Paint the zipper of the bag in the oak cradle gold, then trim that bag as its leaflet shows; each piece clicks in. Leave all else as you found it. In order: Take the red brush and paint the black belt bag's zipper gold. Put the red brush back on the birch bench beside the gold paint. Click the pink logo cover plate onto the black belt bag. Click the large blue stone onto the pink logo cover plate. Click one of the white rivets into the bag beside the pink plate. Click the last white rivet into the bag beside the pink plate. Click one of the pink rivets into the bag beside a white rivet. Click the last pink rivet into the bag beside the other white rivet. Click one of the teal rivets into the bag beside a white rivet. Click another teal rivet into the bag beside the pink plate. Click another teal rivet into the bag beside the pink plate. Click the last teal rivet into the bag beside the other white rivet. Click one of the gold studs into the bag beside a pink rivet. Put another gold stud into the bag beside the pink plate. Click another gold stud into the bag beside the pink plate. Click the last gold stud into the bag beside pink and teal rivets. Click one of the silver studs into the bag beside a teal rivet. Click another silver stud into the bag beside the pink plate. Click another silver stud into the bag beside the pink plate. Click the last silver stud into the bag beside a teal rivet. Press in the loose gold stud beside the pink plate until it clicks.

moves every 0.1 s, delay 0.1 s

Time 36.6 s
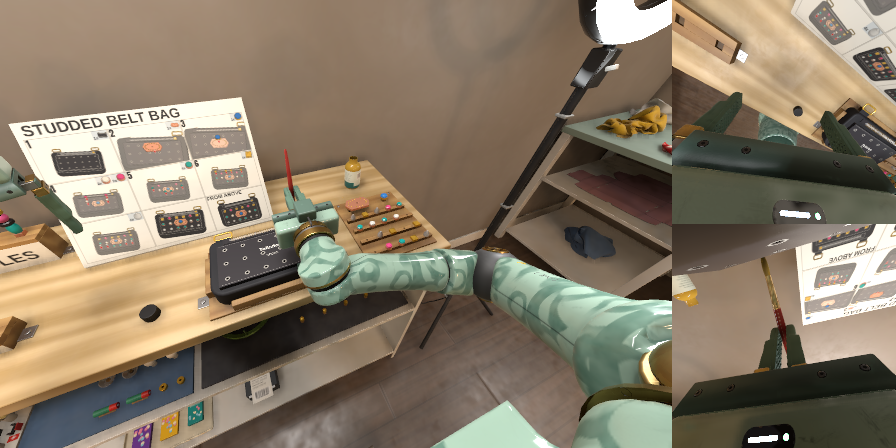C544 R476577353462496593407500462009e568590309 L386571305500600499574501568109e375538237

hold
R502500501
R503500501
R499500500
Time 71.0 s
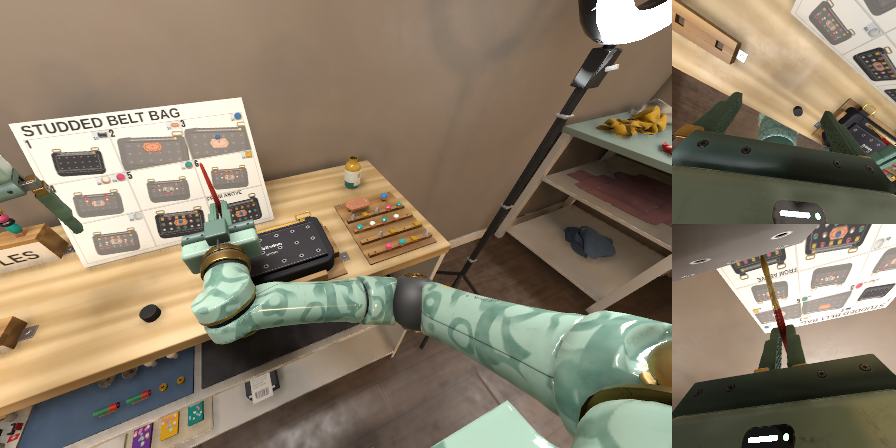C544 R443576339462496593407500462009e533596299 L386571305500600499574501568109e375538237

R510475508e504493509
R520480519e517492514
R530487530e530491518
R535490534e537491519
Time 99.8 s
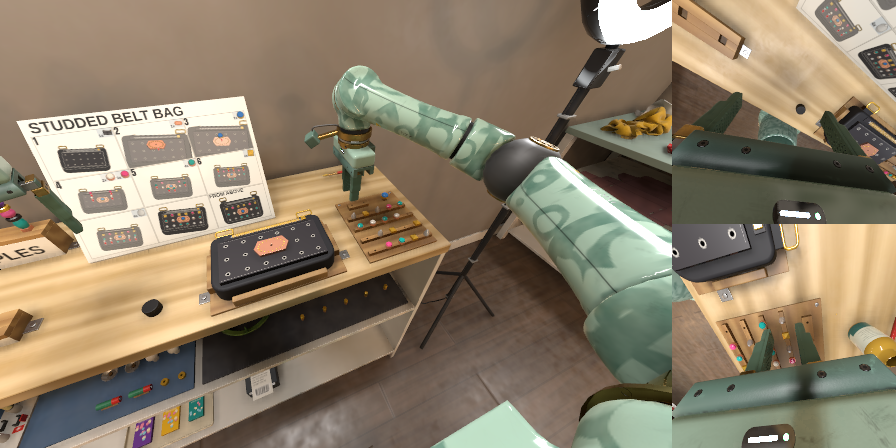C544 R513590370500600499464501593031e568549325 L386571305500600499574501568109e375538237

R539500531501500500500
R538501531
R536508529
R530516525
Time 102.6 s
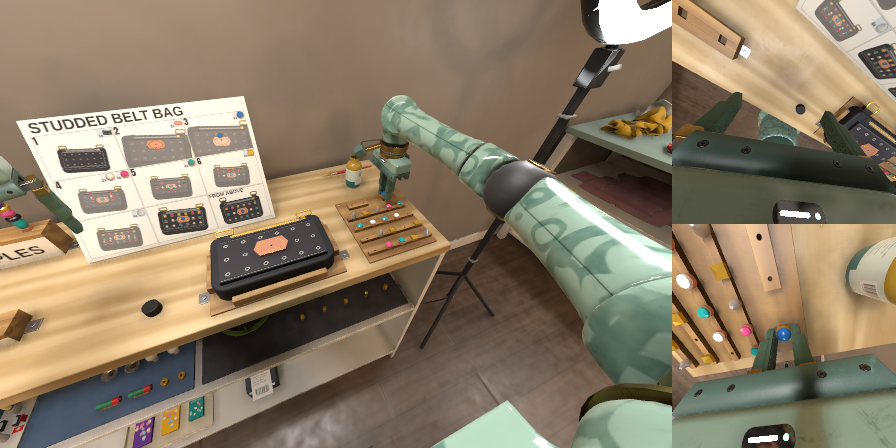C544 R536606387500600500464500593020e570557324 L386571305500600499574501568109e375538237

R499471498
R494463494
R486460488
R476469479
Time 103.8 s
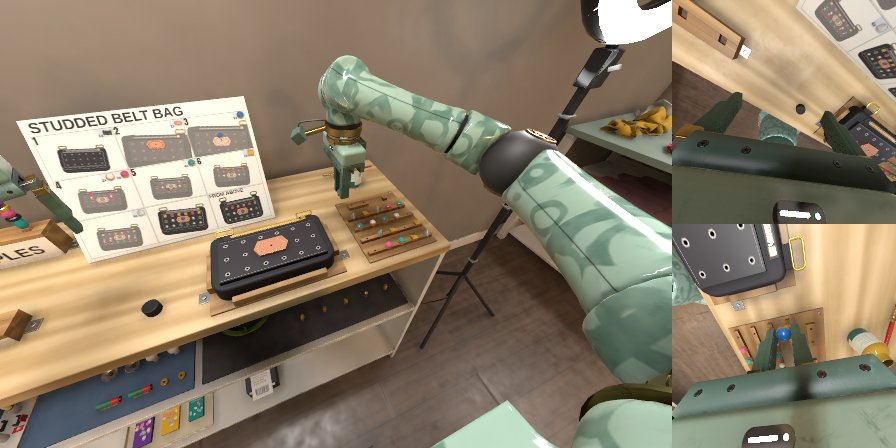C544 R502586360500600501464499593020e565546326 L386571305500600499574501568109e375538237

R461499467
R461499467
R461499467
R461500467
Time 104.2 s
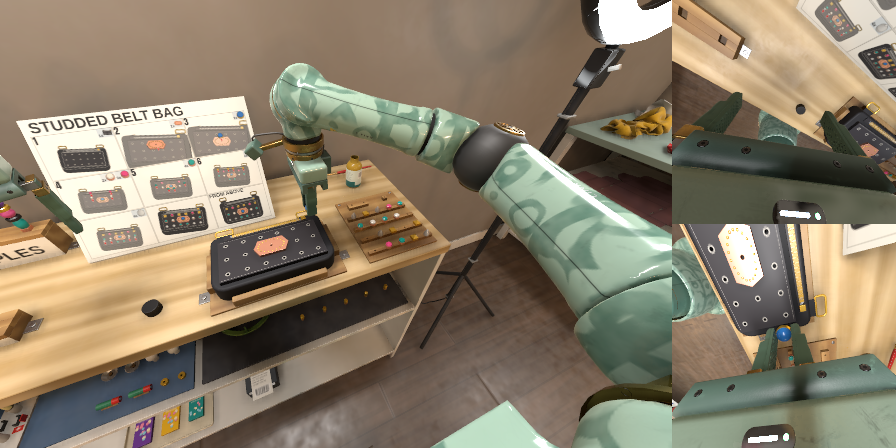C544 R482586344500600501464500593020e550543326 L386571305500600499574501568109e375538237

R463500469
R468500473e471501495
R476501479
R487504489
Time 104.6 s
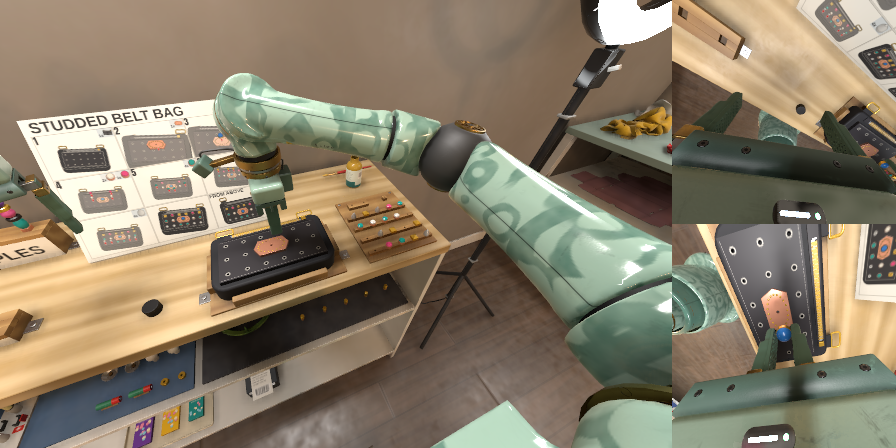C544 R469586333500600501464500593020e541543325 L386571305500600499574501568109e375538237

R496506496
R500506499
R501505500
hold
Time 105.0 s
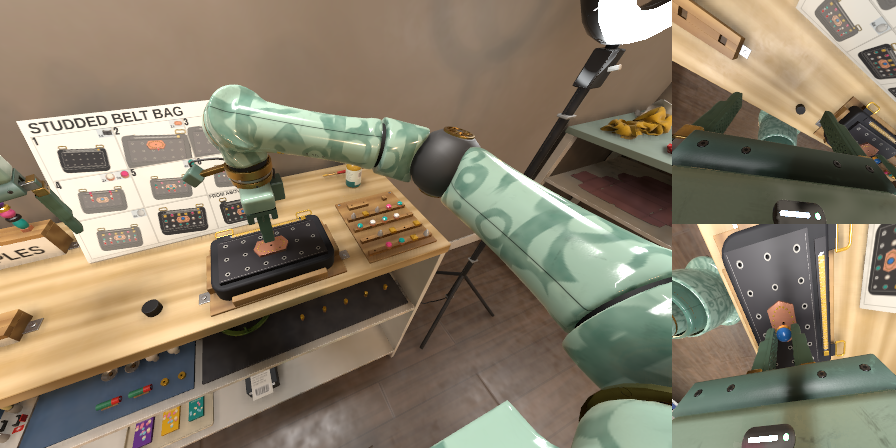C544 R467589331500600500464500593020e537545324 L386571305500600499574501568109e375538237

hold
hold
R501504500
R501509500
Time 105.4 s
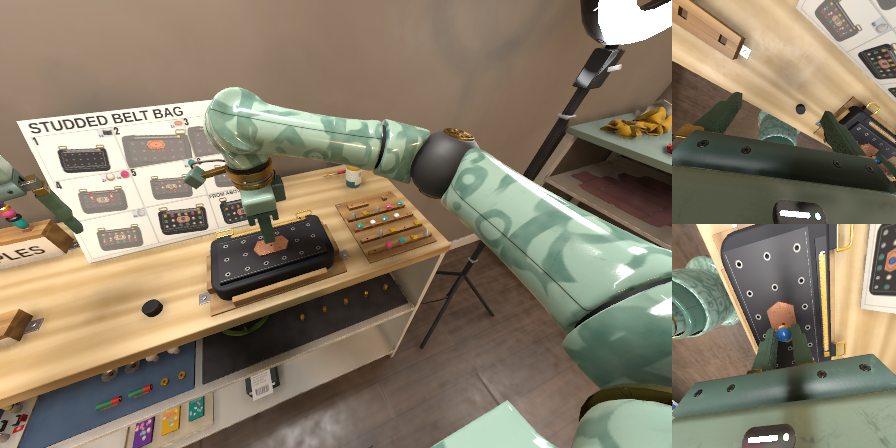C544 R467590332500600500464500593020e538546324 L386571305500600499574501568109e375538237

R501511499
R501509499
R501507500
R500505500
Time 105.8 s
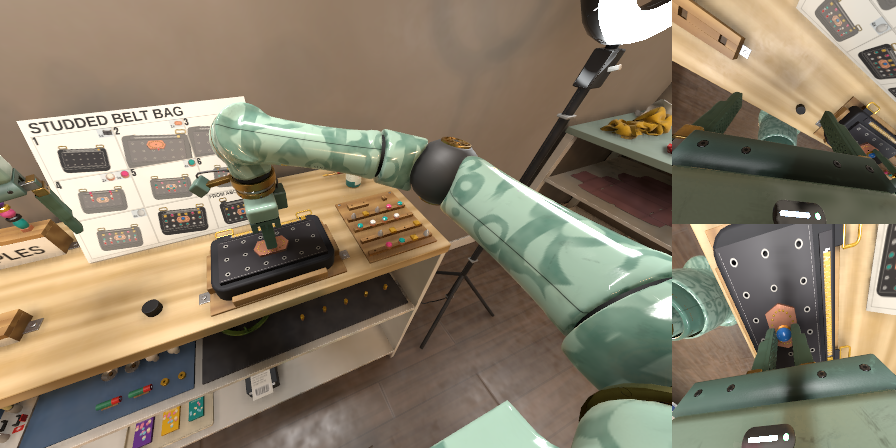C544 R467594332500600501464499593020e538549324 L386571305500600499574501568109e375538237

R500503499
hold
hold
R500503499
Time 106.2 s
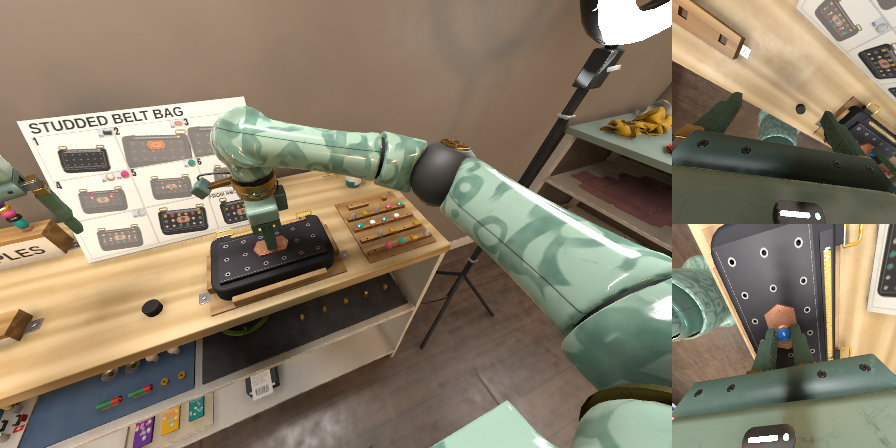C544 R467594332500600501464499593020e538549324 L386571305500600499574501568109e375538237

R500504499
hold
hold
R500499499
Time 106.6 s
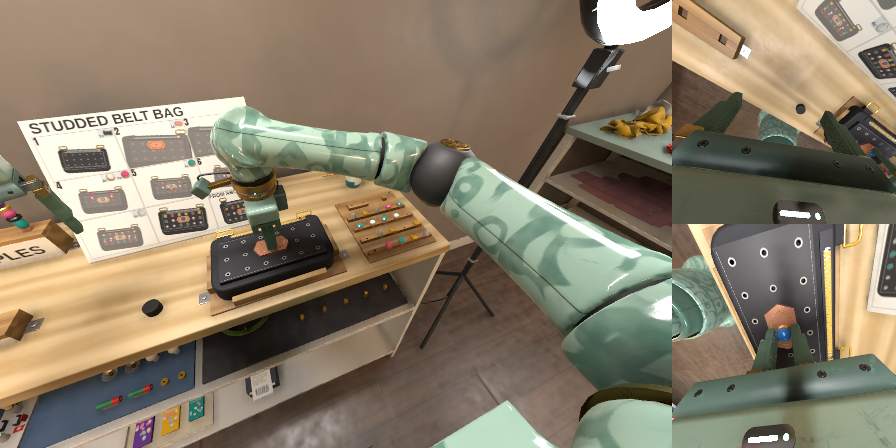C544 R467594332500600501464499593020e538549324 L386571305500600499574501568109e375538238

R500494499
R500493499
hold
hold
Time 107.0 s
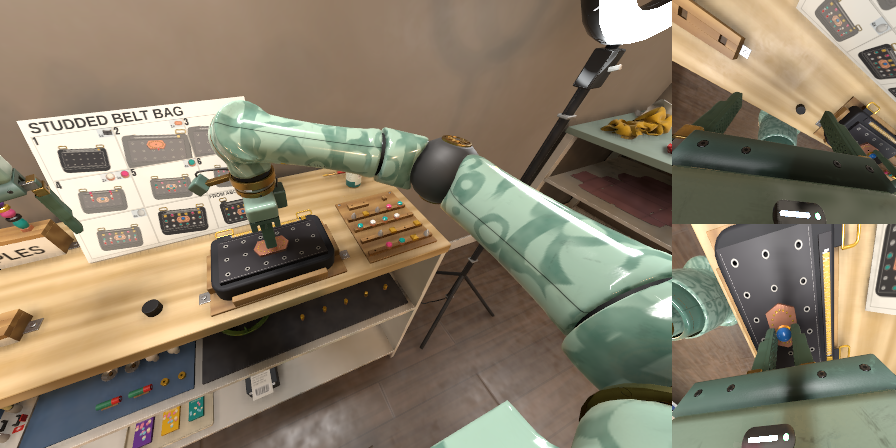C544 R467593331500600500464500593020e538548324 L386571305500600499574501568109e375538237

hold
hold
hold
R500500499
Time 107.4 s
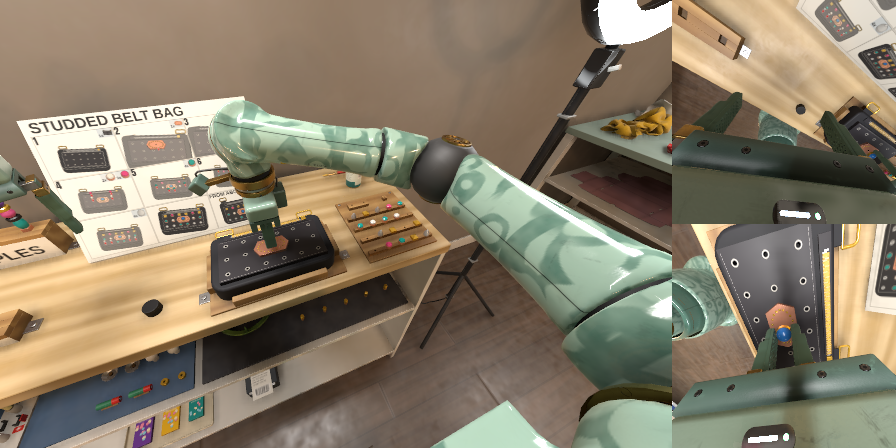C544 R467593331500600500464500593020e538547324 L386571305500600499574501568109e375538237

R499500499
R499500499
hold
hold
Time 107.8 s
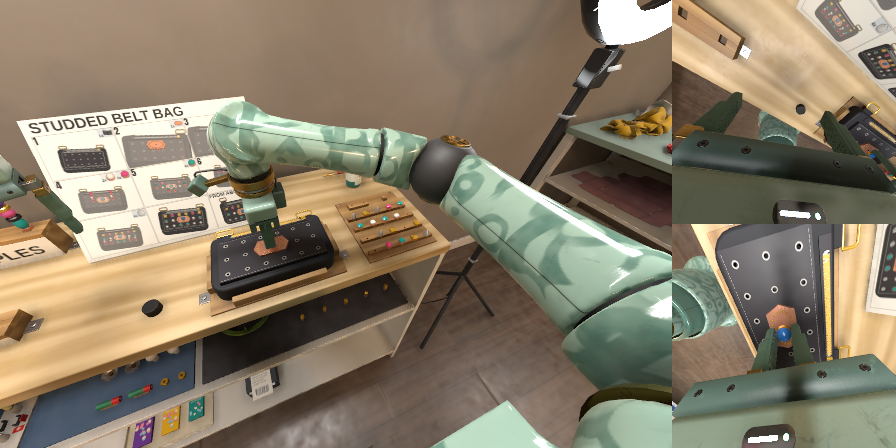C544 R467593331500600501464499593020e538548324 L386571305500600499574501568109e375538237

R501504499
R501507499
R500505500
hold
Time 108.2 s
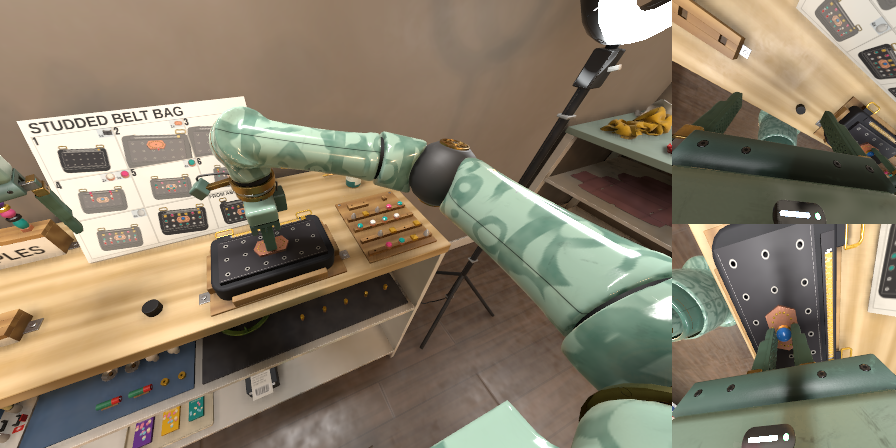C544 R467595331500600501464499593020e538549324 L386571305500600499574501568109e375538237

hold
hold
R500502499
R500505499
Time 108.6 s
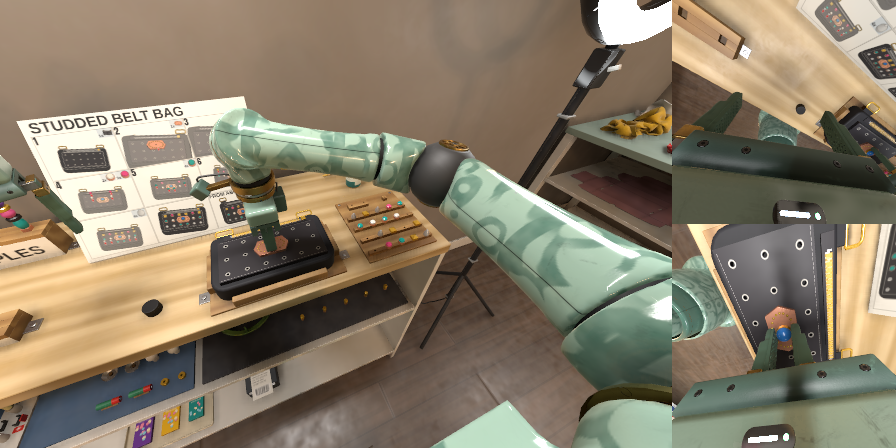C544 R467595331500600501464500593020e538549324 L386571305500600499574501568109e375538237

R500506499
R500507499
hold
R500505499
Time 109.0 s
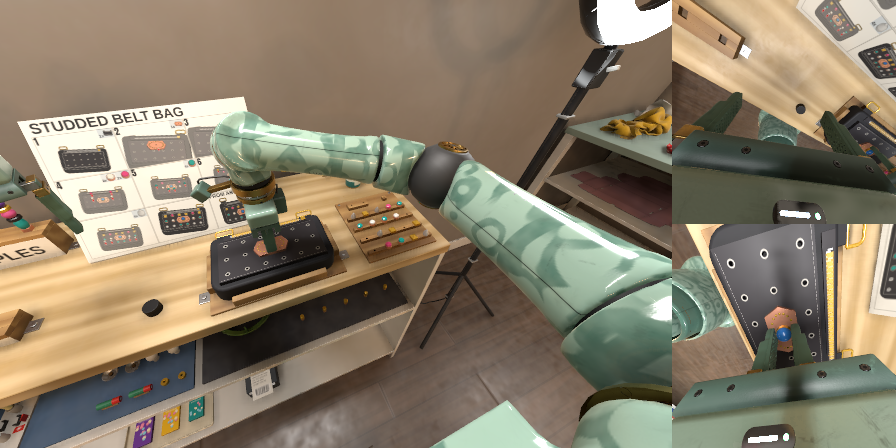C544 R466596332500600501464499593020e537550324 L386571305500600499574501568109e375538238

R500500499
R500495499
hold
R501496500500500500500
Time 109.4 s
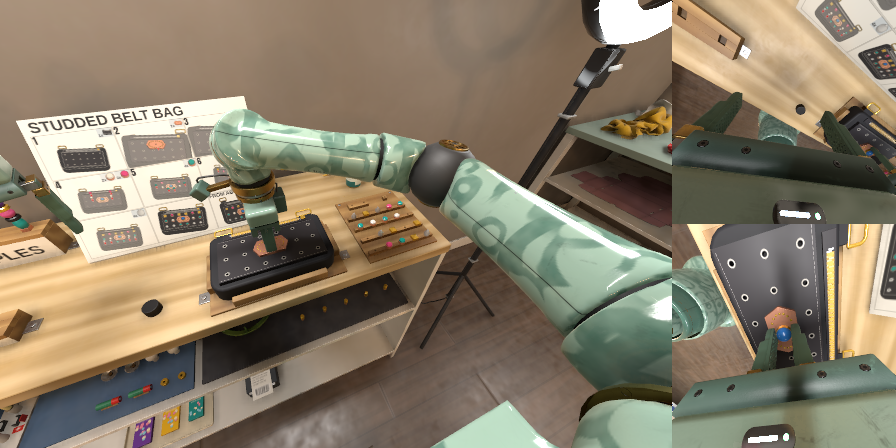C544 R467595331500600500464500593020e538549324 L386571305500600499574501568109e375538237

hold
hold
R500499499
R500500499500500500510
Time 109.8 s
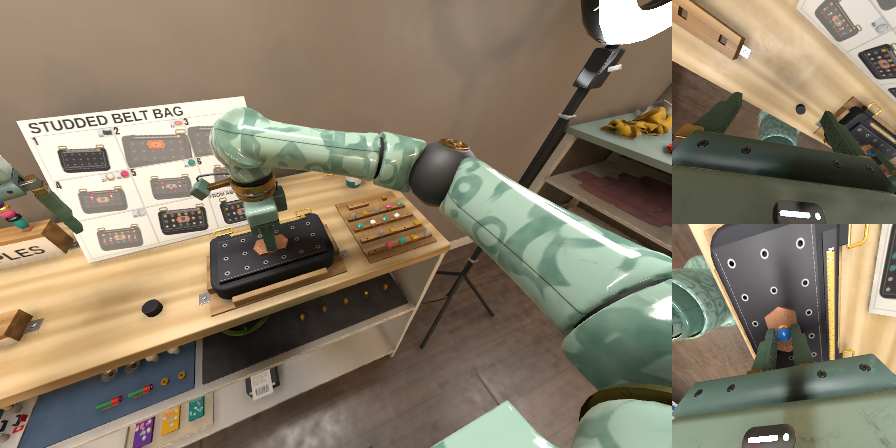C544 R467595331500600500464500593020e538549324 L386571305500600499574501568109e375538237

R500501499500500500507
hold
hold
hold
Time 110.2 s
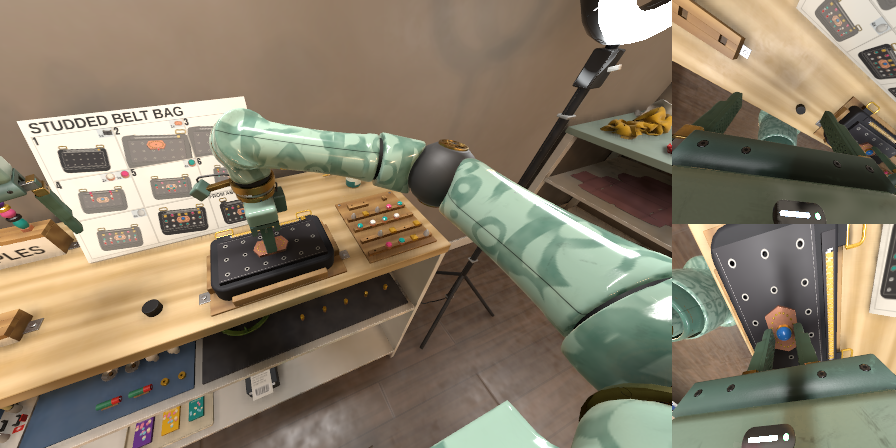C544 R467595331500600500464500593027e538549324 L386571305500600499574501568109e375538237

hold
R507489503
R516481507
R531486515500500500497
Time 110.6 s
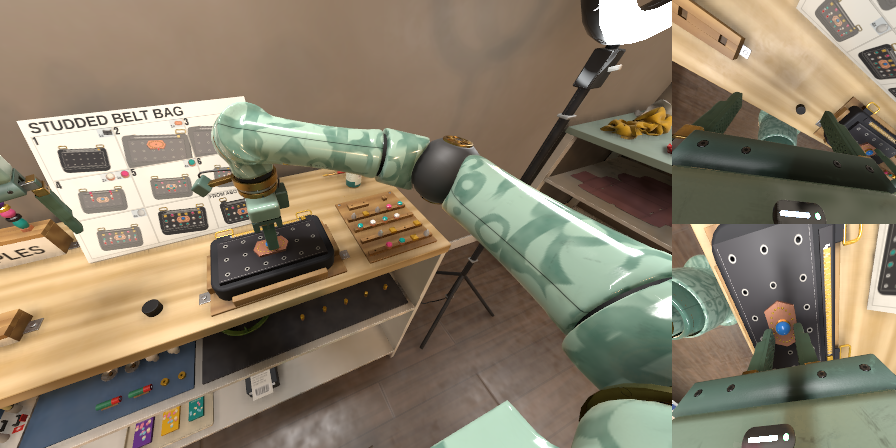C544 R469592332500600500464500593027e539548324 L386571305500600499574501568109e375538237

R543495521
R549499523500500500500e544506504
R549500523
R549501524
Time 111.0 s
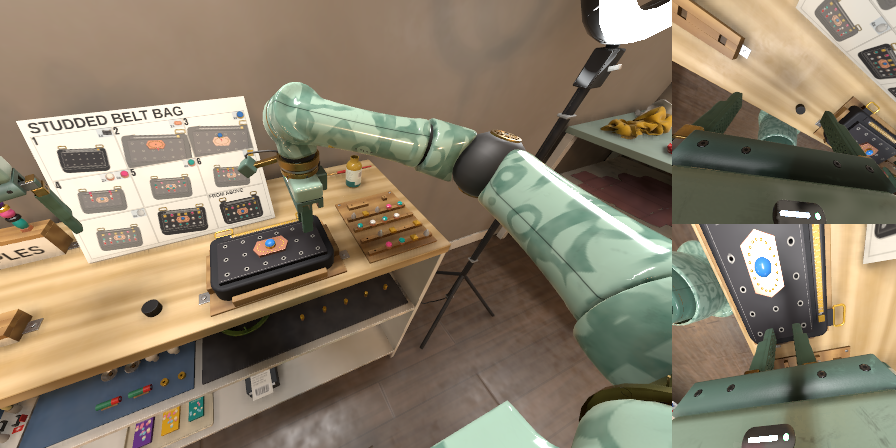C544 R490590342500600500463500593024e559547326 L386571305500600499574501568109e375537237

R549500524
R550500523
R549501523
R546507523
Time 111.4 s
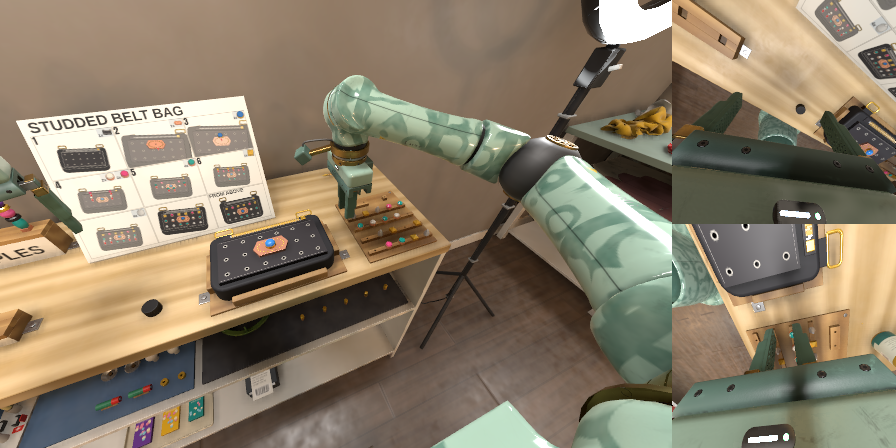C544 R512590353500600500463500593024e576548324 L386571305500600499574501568109e375537237

R540515520
R527521513
R513525506
R504519501
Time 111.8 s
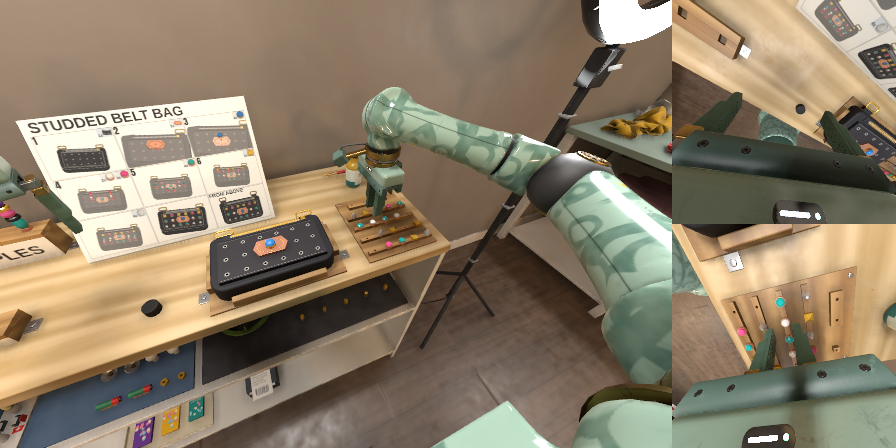C544 R524597359500600500464500593024e583552321 L386571305500600499574501568109e375537237

R500511499
R500504499
hold
hold
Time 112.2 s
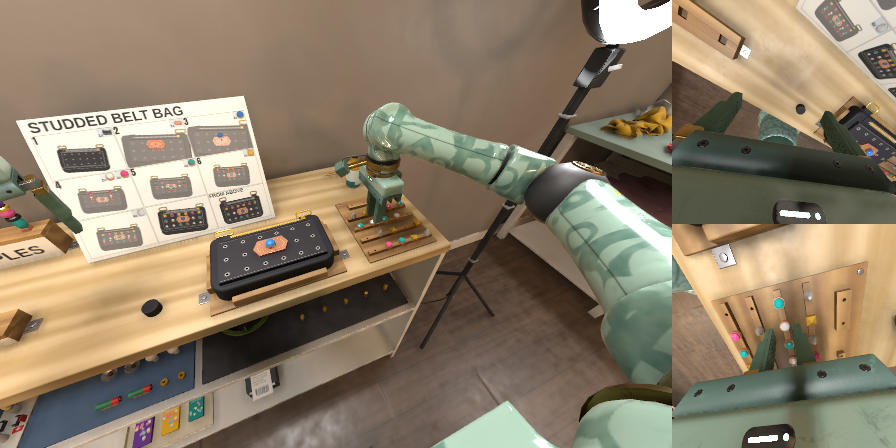C544 R524602359500600500464500593024e584555320 L386571305500600499574501568109e375537237

hold
R500506500e499508499
R500512500
R500513500
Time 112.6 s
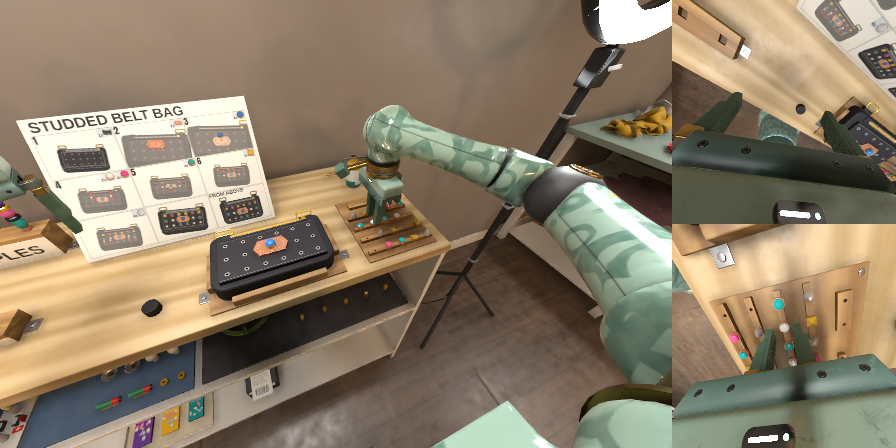C544 R524604359500600500464500593024e584557320 L386571305500600499574501568109e375537237

R500510500
hold
R500501500
hold
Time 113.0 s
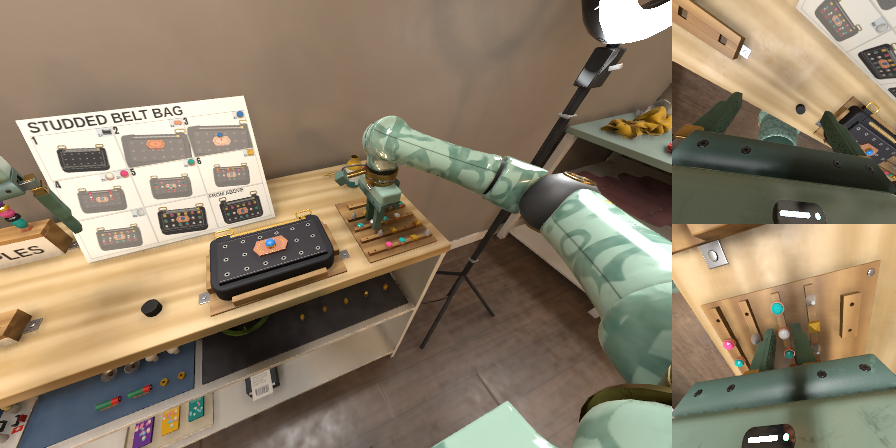C544 R524607359500600500464500593024e584559320 L386571305500600499574501568109e375537237

R500499499500500500483
hold
hold
hold
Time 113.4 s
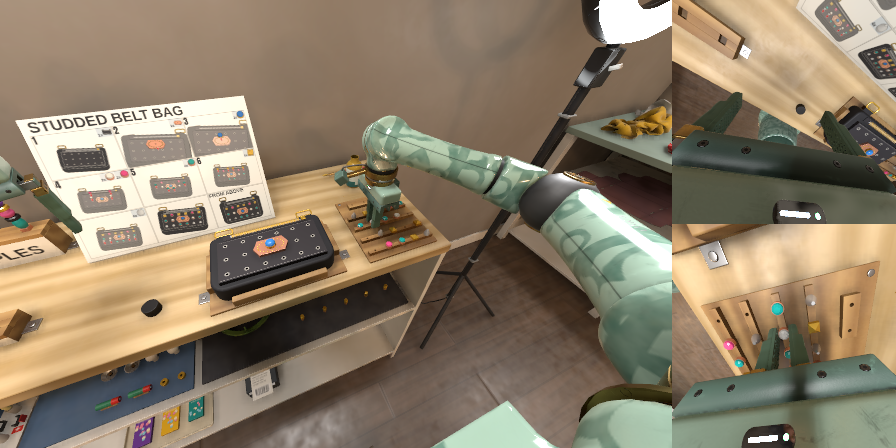C544 R524607359500600500463500593014e584559320 L386571305500600499574501568109e375537237

hold
hold
R500494500
R500487500
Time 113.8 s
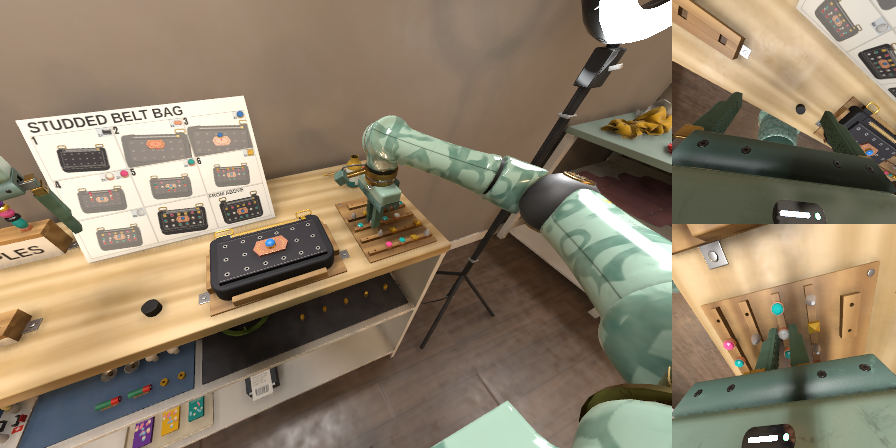C544 R524607359500600500464500593014e584559320 L386571305500600499574501568109e375537237

R500476499
R498467498
R489460493
R478460487
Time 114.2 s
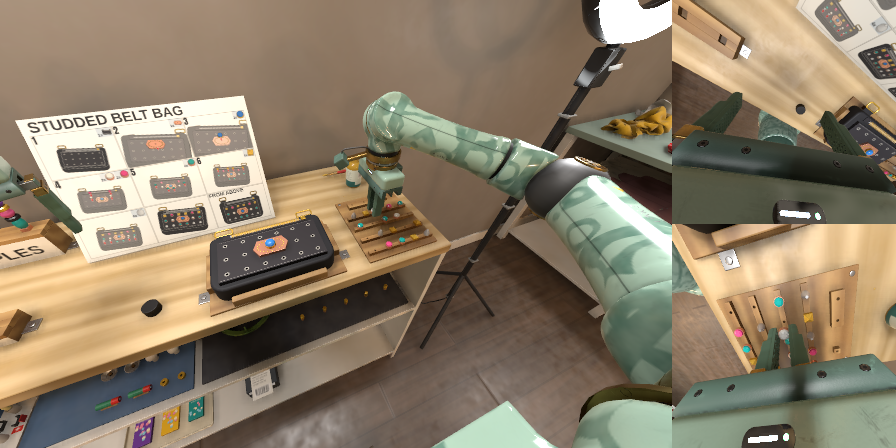C544 R523595359500600500464500593014e583554321 L386571305500600499574501568109e375537237

R465473481
R455487476
R451495474
R451498474
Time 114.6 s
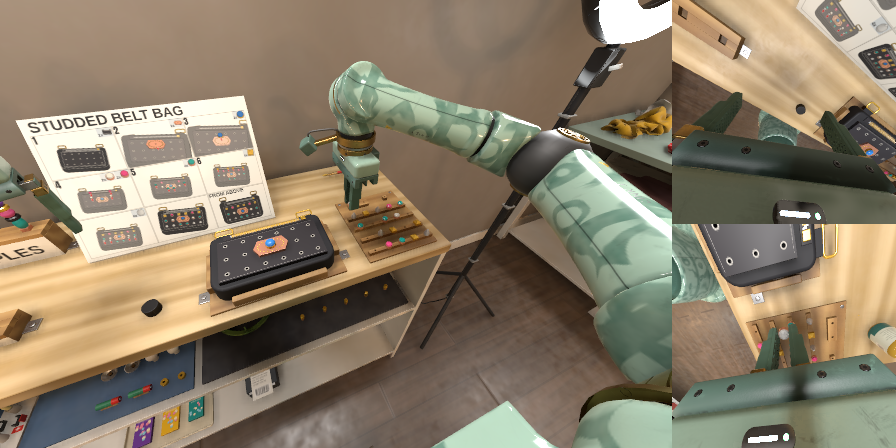C544 R506586350501600500464500593014e574545325 L386571305500600499574501568109e375537237

R451500473
R452500474e459500502
R462504479
R472508485
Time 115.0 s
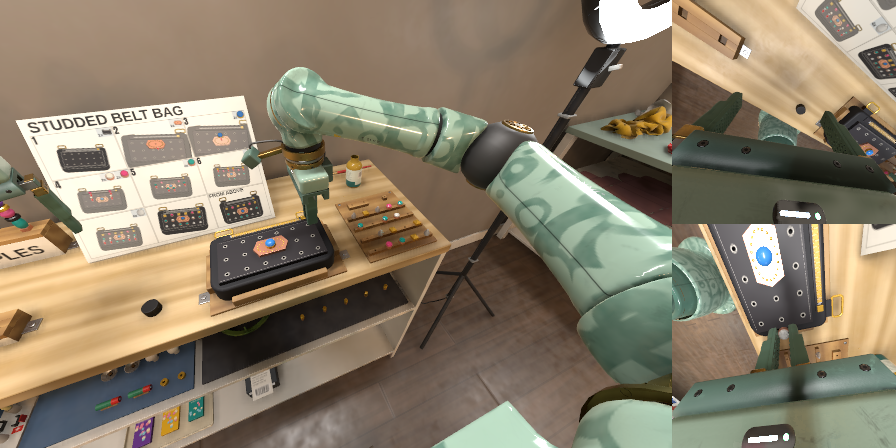C544 R483586338501600500464500593014e553544326 L386571305500600499574501568109e375537237

R486509492
R496507497
R500505499
R501505500
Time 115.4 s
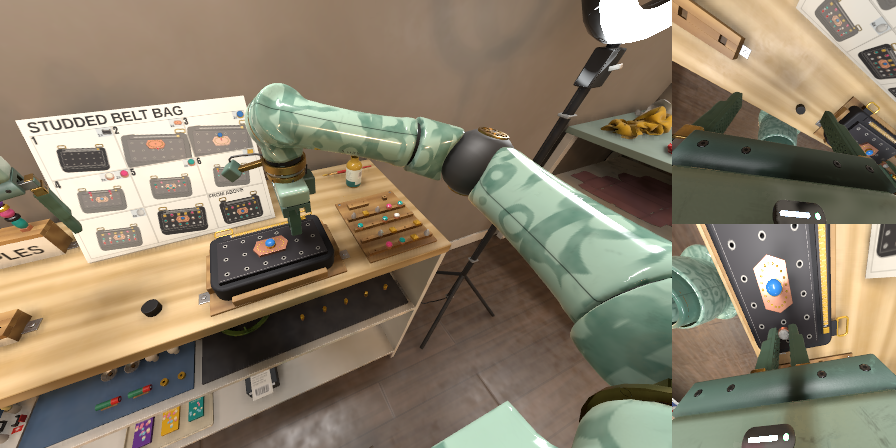C544 R479589336500600500464500593014e550546326 L386571305500600499574501568109e375537237

hold
hold
hold
R500504499
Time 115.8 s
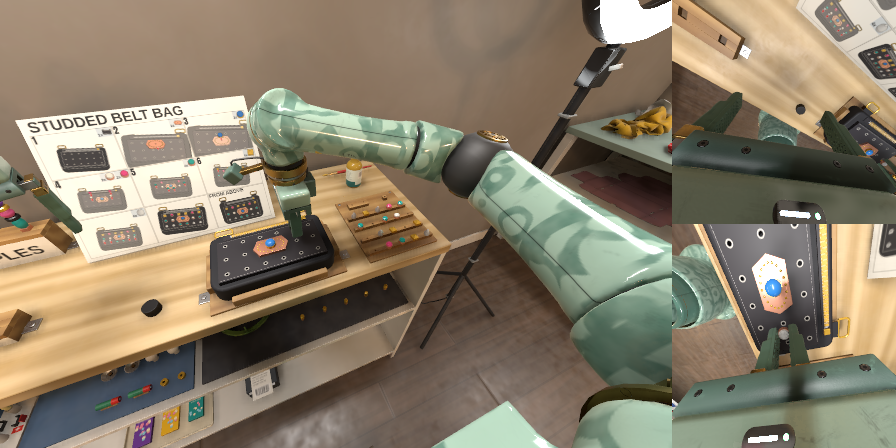C544 R480591336500600500464500593014e550547326 L386571305500600499574501568109e375537237

R500508499
R500508499
R500507499
R500506499
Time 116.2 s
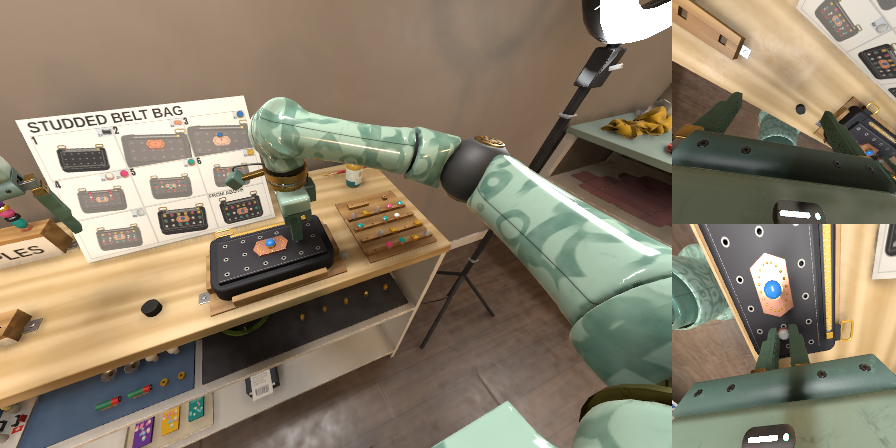C544 R480594336500600500464500593014e550548326 L386571305500600499574501568109e375537237

R500505500
hold
R501501500
hold
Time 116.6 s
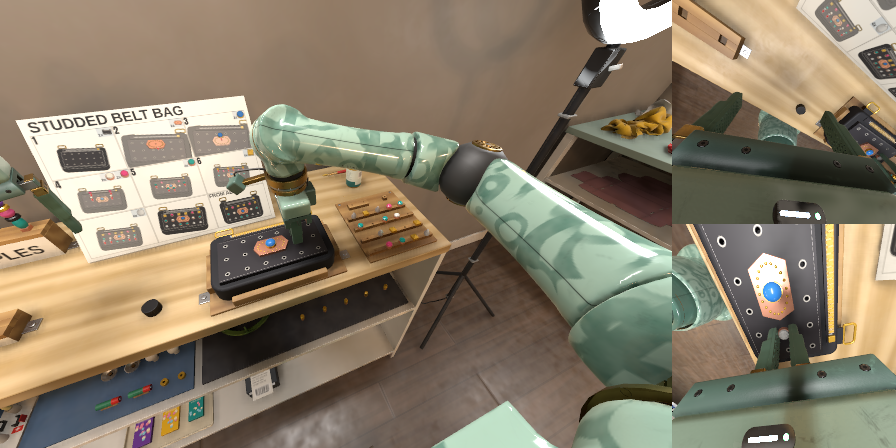C544 R479596336500600500464500593014e550550326 L386571305500600499574501568109e375537237

hold
R501504499
R501507499
R500507500
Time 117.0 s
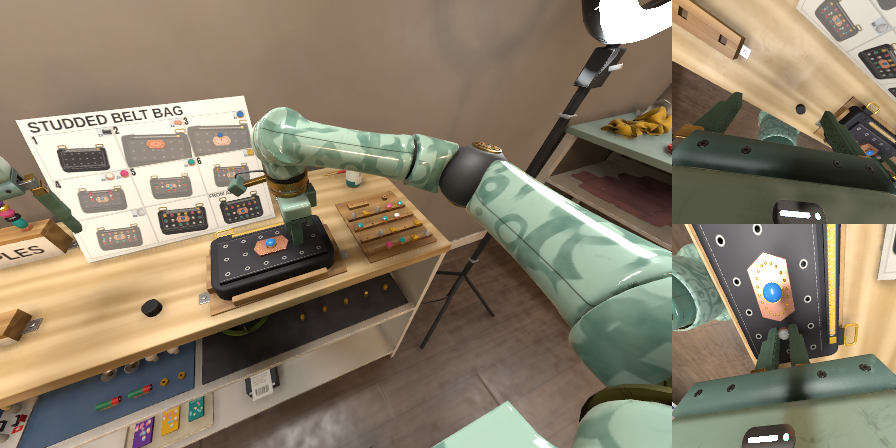C544 R480597336500600500464500593014e550551326 L386571305500600499574501568109e375537237

R500508500
hold
R500505500
R501501500
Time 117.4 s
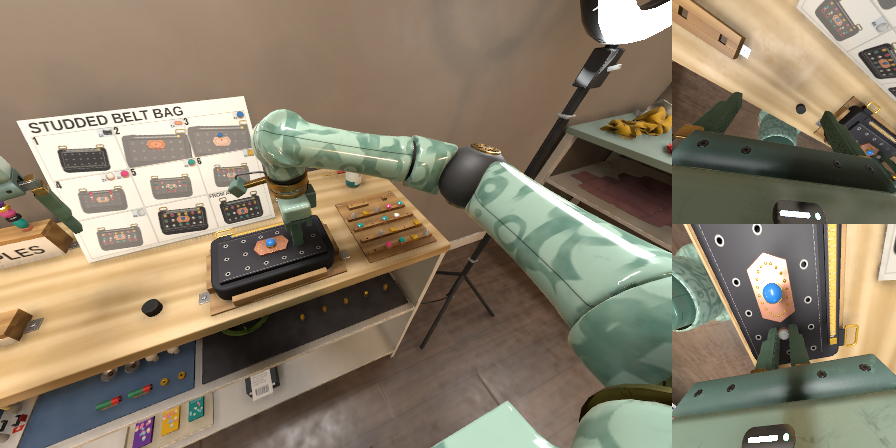C544 R479597336500600500463500593014e550551326 L386571305500600499574501568109e375537238

R501496500
R501495499
R500496499
hold
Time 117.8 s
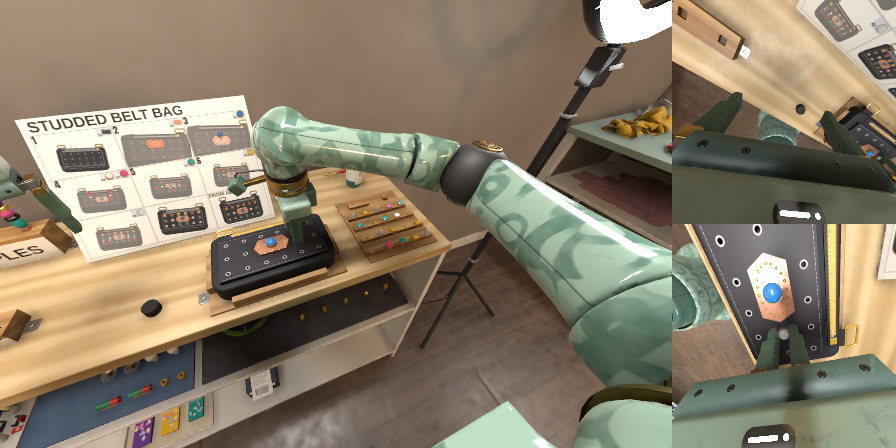C544 R480596336500600500464500593014e550550326 L386571305500600499574501568109e375537237

hold
R500500499
R500501499500500501510
R500500499500500500507
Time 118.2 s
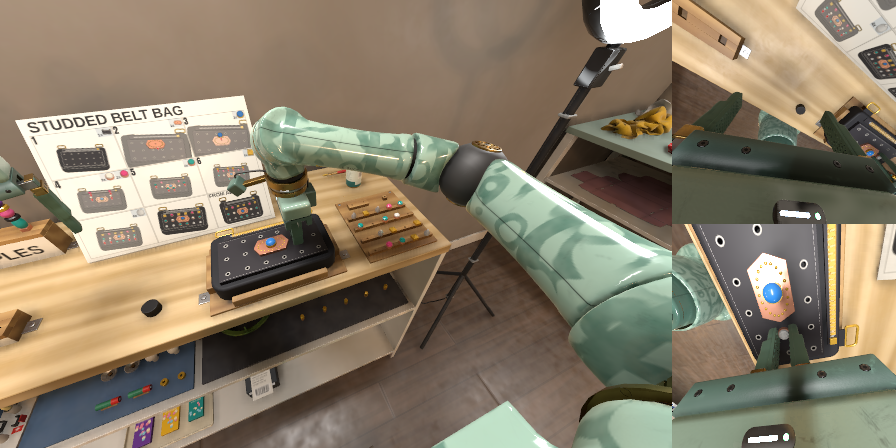C544 R479597336500600500464500593025e550551326 L386571305500600499574501568109e375537237

hold
hold
hold
hold
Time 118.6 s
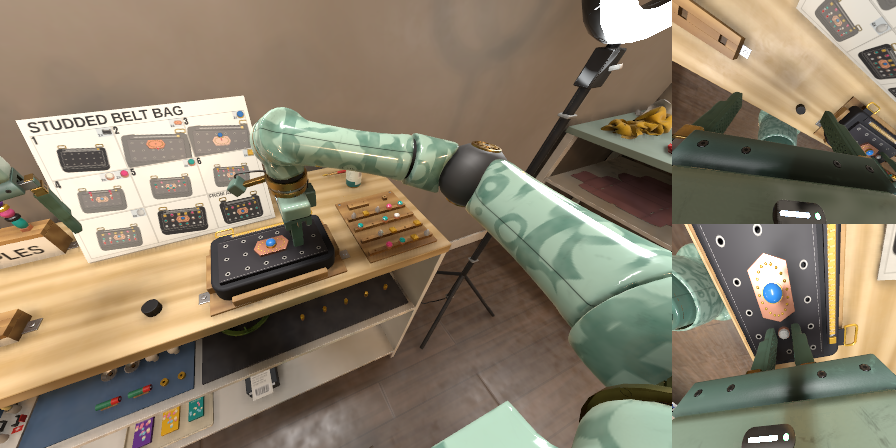C544 R479597336500600500464500593021e550550326 L386571305500600499574501568109e375537237

R503487501
R508476503500500500504
R523481510
R538493518e534501500
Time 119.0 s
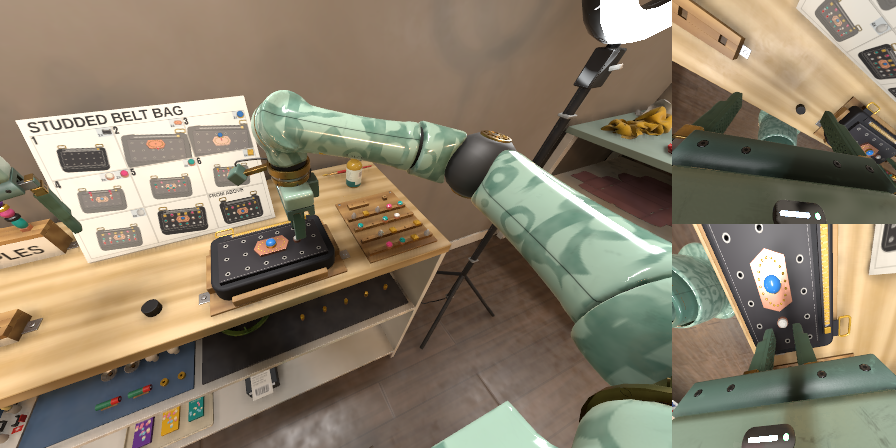C544 R482590337500600500463500593025e551547326 L386571305500600499574501568109e375537237

R545499522e538506498
R546500522500500500500
R546500522
R546500522
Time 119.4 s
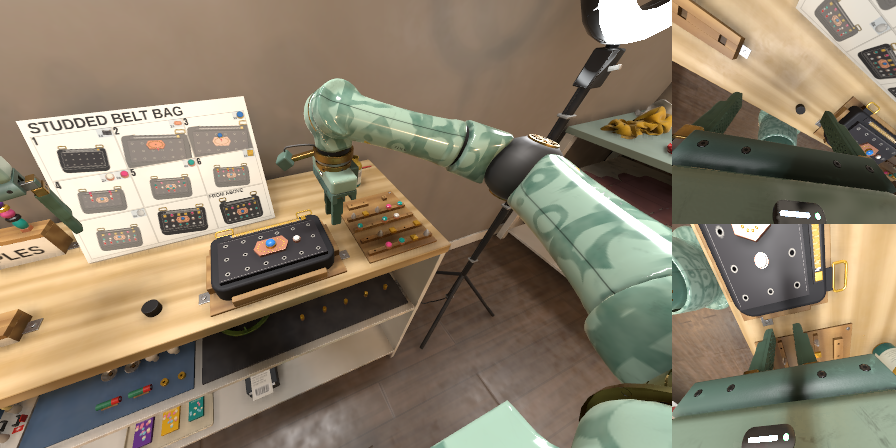C544 R502590347500600500464500593025e567548326 L386571305500600499574501568109e375538237

R546500522
R546500522
R546500522
R545501521
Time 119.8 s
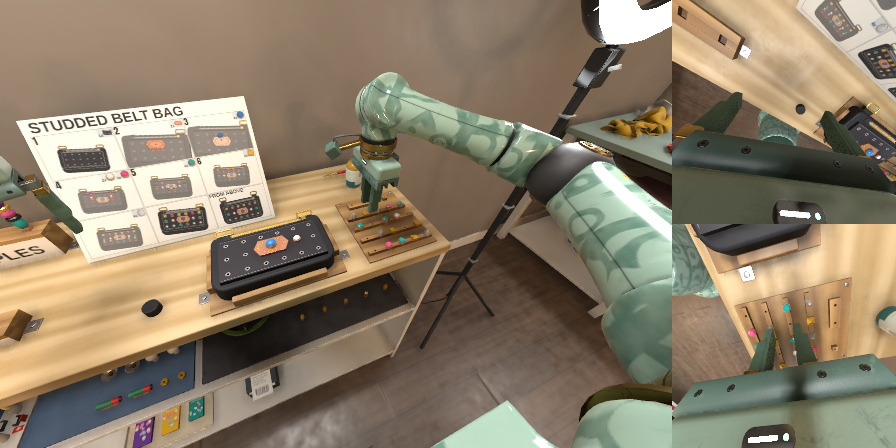C544 R522590357500600500463500593025e582549322 L386571305500600499574501568109e375538237

R542508520
R536516518
R523522511
R511523505
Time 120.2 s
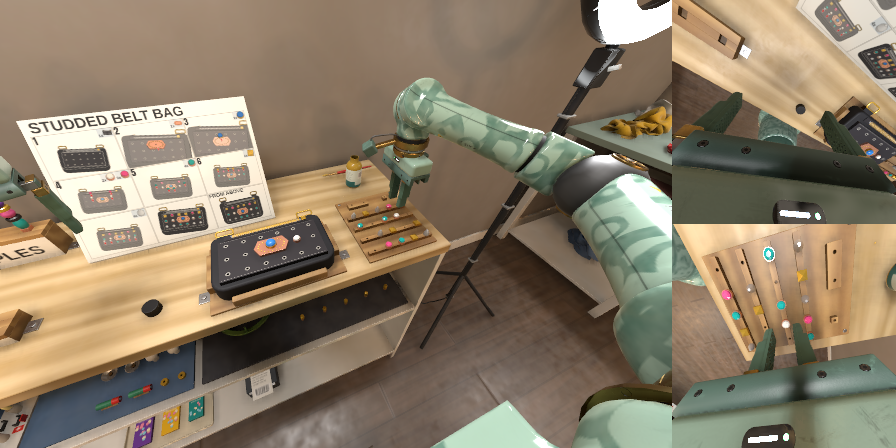C544 R539595365500600499464500593025e591551318 L386571305500600499574501568109e375538237

R504518501
R500510499
R500504499
hold
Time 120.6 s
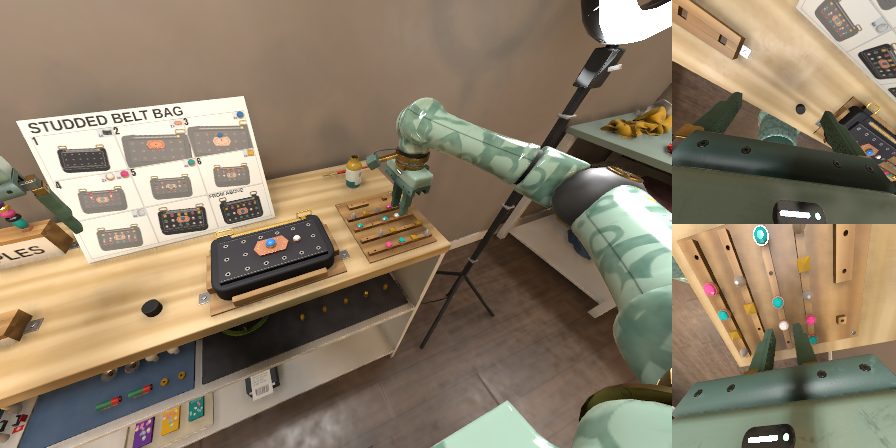C544 R541602366500600500464500593025e593555317 L386571305500600499574501568109e375538237

hold
R499505499
R499512499
R499513500e499511498
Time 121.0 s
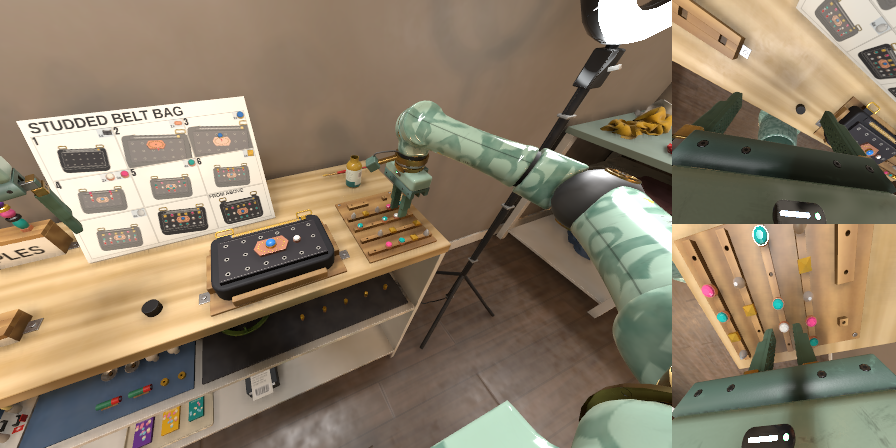C544 R540604366500600500464500593025e593556317 L386571305500600499574501568109e375538237

R499509500
R500505499
hold
hold
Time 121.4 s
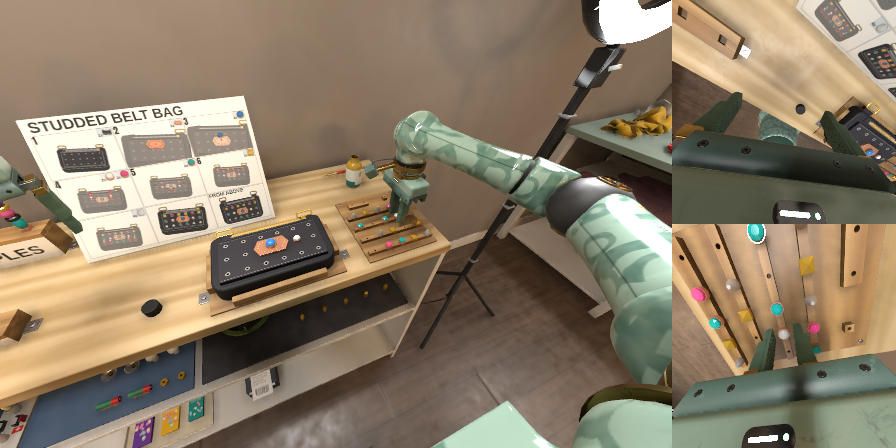C544 R540607366500600500464500593025e592559316 L386571305500600499574501568109e375537237

R500500499500500500482
hold
hold
hold
